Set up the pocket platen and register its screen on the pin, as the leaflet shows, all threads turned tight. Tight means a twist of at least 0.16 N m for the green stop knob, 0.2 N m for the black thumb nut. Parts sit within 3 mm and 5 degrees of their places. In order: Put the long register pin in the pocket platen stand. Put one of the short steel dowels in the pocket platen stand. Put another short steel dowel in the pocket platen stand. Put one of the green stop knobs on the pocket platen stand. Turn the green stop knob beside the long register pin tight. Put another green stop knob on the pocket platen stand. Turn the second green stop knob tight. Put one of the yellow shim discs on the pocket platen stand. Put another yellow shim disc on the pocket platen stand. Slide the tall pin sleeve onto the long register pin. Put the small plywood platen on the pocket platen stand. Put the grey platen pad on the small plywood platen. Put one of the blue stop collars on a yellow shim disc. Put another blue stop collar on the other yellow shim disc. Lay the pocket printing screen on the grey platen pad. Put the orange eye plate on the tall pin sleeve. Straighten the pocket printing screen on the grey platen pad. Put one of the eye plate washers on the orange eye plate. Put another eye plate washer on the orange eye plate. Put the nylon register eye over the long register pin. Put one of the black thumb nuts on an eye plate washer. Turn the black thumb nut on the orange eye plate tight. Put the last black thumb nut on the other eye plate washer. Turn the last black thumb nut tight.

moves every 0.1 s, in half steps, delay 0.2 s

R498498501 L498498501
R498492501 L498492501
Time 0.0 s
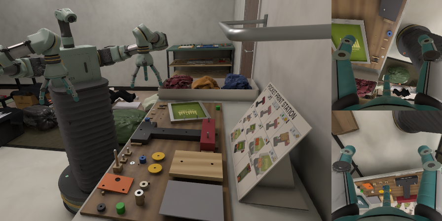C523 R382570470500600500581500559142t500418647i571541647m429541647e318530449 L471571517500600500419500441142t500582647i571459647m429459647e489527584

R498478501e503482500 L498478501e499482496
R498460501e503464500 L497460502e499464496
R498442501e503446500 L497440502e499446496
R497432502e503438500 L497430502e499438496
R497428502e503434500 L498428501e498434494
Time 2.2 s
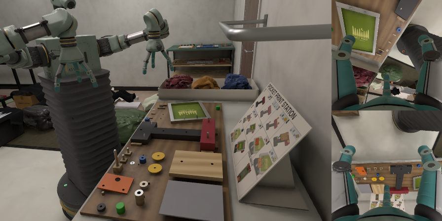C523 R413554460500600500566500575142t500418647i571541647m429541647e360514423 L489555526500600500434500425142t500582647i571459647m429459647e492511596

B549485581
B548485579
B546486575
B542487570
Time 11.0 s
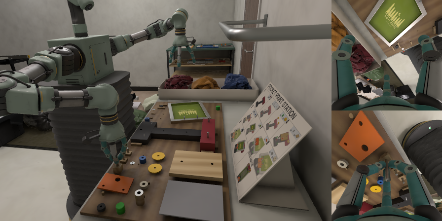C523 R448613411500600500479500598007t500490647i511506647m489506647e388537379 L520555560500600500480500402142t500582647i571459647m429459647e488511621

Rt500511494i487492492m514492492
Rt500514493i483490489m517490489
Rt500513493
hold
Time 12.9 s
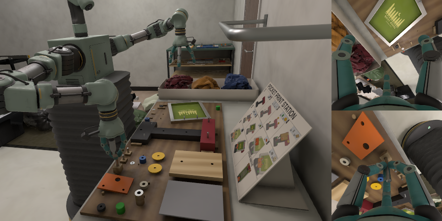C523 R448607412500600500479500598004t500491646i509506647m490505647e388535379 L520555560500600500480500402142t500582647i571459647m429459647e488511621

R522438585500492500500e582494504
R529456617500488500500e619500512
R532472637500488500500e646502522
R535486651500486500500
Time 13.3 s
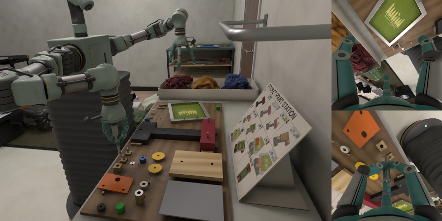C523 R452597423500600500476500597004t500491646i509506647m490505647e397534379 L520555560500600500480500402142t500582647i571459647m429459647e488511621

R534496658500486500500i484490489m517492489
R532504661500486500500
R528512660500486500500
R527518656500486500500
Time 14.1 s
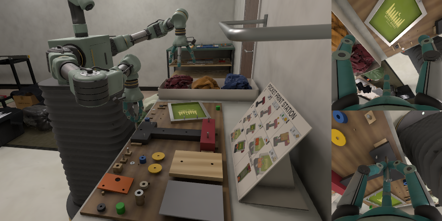C523 R462599469500600499462500592004t500491646i509506646m491505646e448542401 L520555561500600500480500402142t500582647i571459647m429459647e488511621

R504508545
R500504523
R500500511502498499500
hold
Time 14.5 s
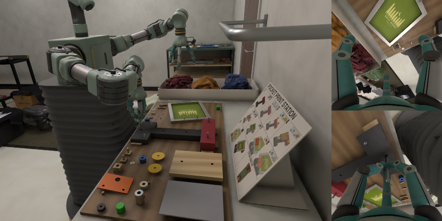C523 R463601479500600499460501592004t500491646i509506646m491505646e456545410 L520555561500600500480500402142t500582647i571459647m429459647e488511622

hold
hold
hold
hold
R497498499
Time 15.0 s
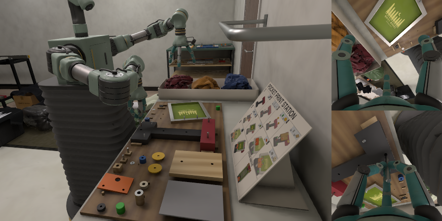C523 R463601479500600500459500591004t500491646i509506646m491505646e457545410 L520555561500600500480500402142t500582647i571459647m429459647e488511622

R497500497
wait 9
R499502498
R501508496
R501516496
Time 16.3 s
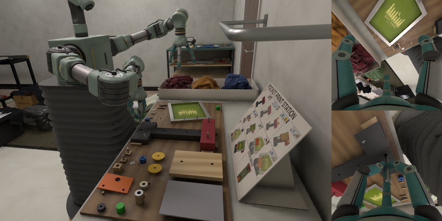C523 R463602479500600500459500591004t500491646i509506646m491505646e456545410 L520555561500600500480500402142t500582647i571459647m429459647e488511622

R499520496
R499520498
R499516498
hold
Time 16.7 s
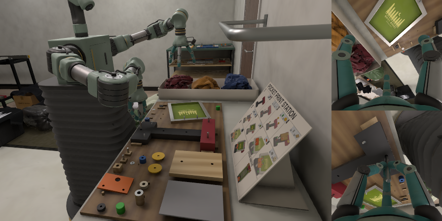C523 R463604478500600500459500591004t500491646i509506646m491505646e455547409 L520555561500600500480500402142t500582647i571459647m429459647e488511622

hold
hold
hold
hold
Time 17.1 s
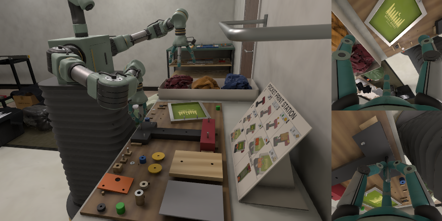C523 R463606478500600500459500591004t500491646i509506646m491505646e455548409 L520555561500600500480500402142t500582647i571459647m429459647e488511622

R497506499
R497516499
R499524496
R499526496
R499522496
R499516498t500509495i488492492m513494492
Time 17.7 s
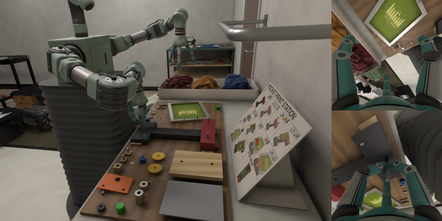C523 R463609478500600500459500591004t500491646i509506646m491505646e454550409 L520555561500600500480500402142t500582647i571459647m429459647e488511622

R498510501t500503499i496497498m505498498
R498504501500498500500t500499500i501500500m499500500
Rt500498500i502501500m498501500
Rt500497500i502502500m498501500
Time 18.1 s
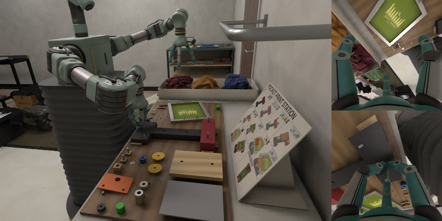C523 R464612478500600500459500591006t500491647i510506647m490506647e454552409 L520555561500600500480500402142t500582647i571459647m429459647e488511622

Rt500496500i503502500m497502500
Rt500492500i506504500m494504500
Rt500493500i505503500m495503500
hold
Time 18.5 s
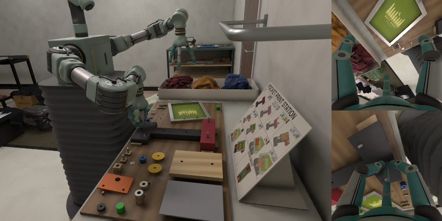C523 R464612478500600500458500591013t500486647i513508647m487507647e454552409 L520555561500600500480500402142t500582647i571459647m429459647e488511622

hold
R497490499
R497478499
R497456499
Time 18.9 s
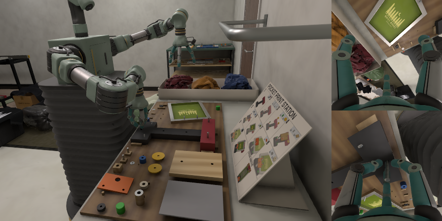C523 R463612478500600500458500591024t500480647i517510647m483510647e454552409 L520555561500600500480500402142t500582647i571459647m429459647e488511622

R497436497
R495424487
R494422470e486436473
R488442443e456448448
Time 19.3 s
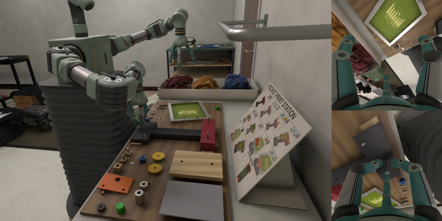C523 R463604477500600500458500591024t500480647i517510647m483510647e454547408 L520555561500600500480500402142t500582647i571459647m429459647e488511622

R483468412
R475500384500502500500
R468526365
R462546360
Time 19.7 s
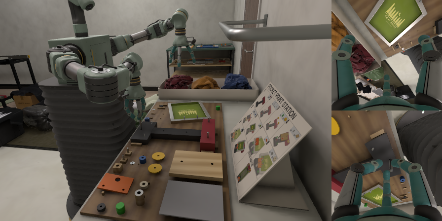C523 R462597466500600500458500591024t500480647i517510647m483510647e445540398 L520555561500600500480500402142t500582647i571459647m429459647e488511622

R461554367
R464552388
R470544411
R478532438
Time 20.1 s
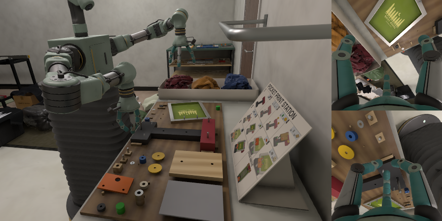C523 R456605446500600501459499591024t500480647i517510647m483510647e421541385 L520555560500600500480500402142t500582647i571459647m429459647e488511622

R484520461
hold
hold
hold
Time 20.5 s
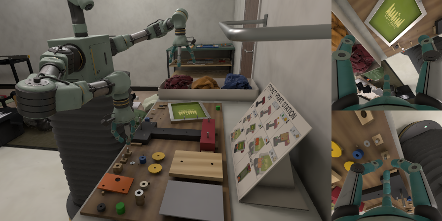C523 R454609437500600500459500591024t500480647i517510647m483510647e412541382 L520555560500600500480500402142t500582647i571459647m429459647e488511622

hold
R498498501
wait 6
R500504500
R500510500
R502524499500502500500
R500534500
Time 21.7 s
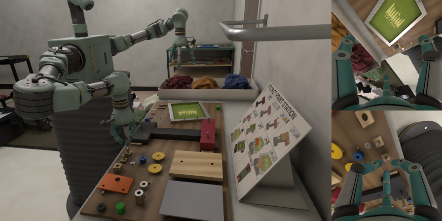C523 R454610437500600500459500591024t500480647i517510647m483510647e411542382 L520555560500600500480500402142t500582647i571459647m429459647e488511621

R500538500
R498538501t500505500i496497500m504498500
R500528500t500506500i495497500m505497500
R498518501t500506500i495497500m505497500
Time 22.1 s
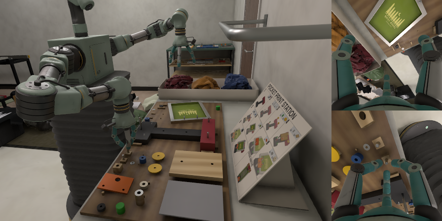C523 R454615437500600500460500592023t500481647i517510647m483510647e412544382 L520555560500600500480500402142t500582647i571459647m429459647e488511621

R498508501499500498500t500506500i495497500m505497500
Rt500506500i495497500m505497500
R498500501t500506500i495497500m505497500
Rt500506499i495497499m505497499
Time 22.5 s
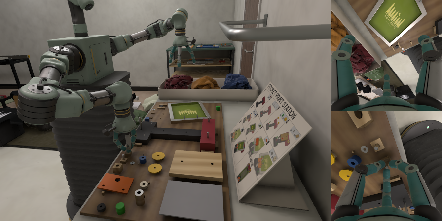C523 R454618437500600500460500592009t500489647i511507647m489506647e412546383 L520555560500600500480500402142t500582647i571459647m429459647e488511621

Rt500504498i495497497m505497497
Rt500508494i488493492m512493492
Rt500513491i482490487m518490487
Rt500514491i482490487
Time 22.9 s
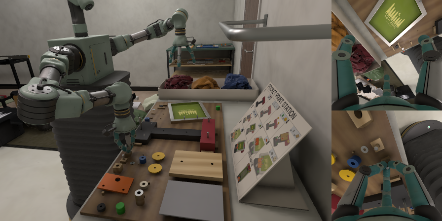C523 R454619437500600500460500592004t500492647i509505647m491505647e411546382 L520555560500600500480500402142t500582647i571459647m429459647e488511621

Rt500513492i482490488
Rt500513493
hold
hold
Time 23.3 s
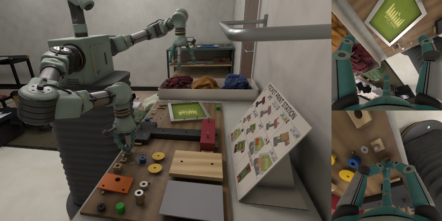C523 R454619437500600500460500592002t500492646i508505646m492505646e411546382 L520555560500600500480500402142t500582647i571459647m429459647e488511621

R499496503
hold
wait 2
R499492503
R499486503
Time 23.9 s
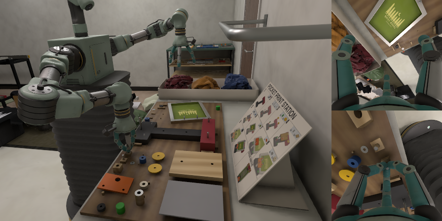C523 R454619437500600500460500592002t500492646i508505646m492505646e412546383 L520555560500600500480500402142t500582647i571459647m429459647e488511621

R501470504
R505456509
R520440520e537474508
R537436538
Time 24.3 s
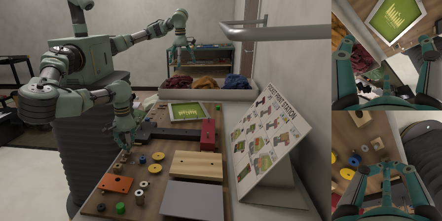C523 R454615437500600500460500592002t500492646i508505646m492505646e412544382 L520555560500600500480500402142t500582647i571459647m429459647e488511621

R563442562
R585454582
R602470599
R611484609
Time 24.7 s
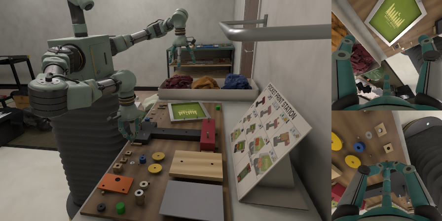C523 R462607445500600500460500592002t500492646i508505646m492505646e424542386 L520555560500600500480500402142t500582647i571459647m429459647e488511621

R613496612
R610504609
R593508594
R575510577
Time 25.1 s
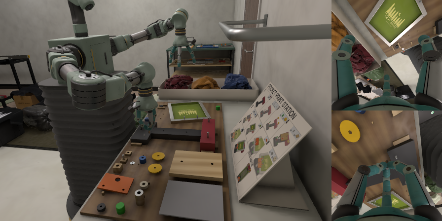C523 R480606461500600500460500592002t500492646i508505646m492505646e446543400 L520555560500600500480500402142t500582647i571459647m429459647e488511621

R551510554
R534506535
hold
R507500508
